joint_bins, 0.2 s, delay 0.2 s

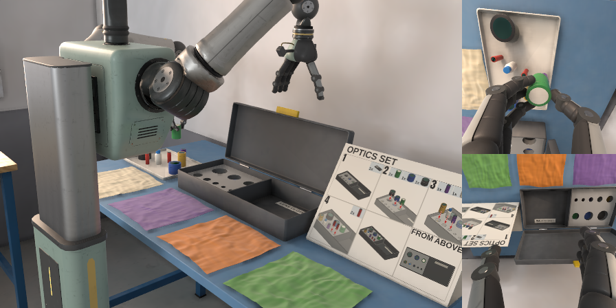R joints -32 146 52 99 -84 45 52, 502 -247 410, 0 0 -100, 0 100 0, 126, tips 0 -75 145, 23 74 147, 0 74 147, -23 74 147. L joints 110 52 -122 78 -77 15 -68, 576 442 156, 0 0 -100, 100 -5 0, 36, tips 0 27 145, 23 -15 146, 0 -27 146, -23 -11 146. Torso joints 787. Base. Camera -597 -1107 647, 66 69 -30, 73 -69 2

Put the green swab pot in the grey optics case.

128 128 128 128 128 128 128 255 128 128 128 128 128 128 128 128 128 128 128 128 134 118 120 146 137 131 156 41 128 128 128 128 128 128 128 128 128 128 128 128 128 128 128 128
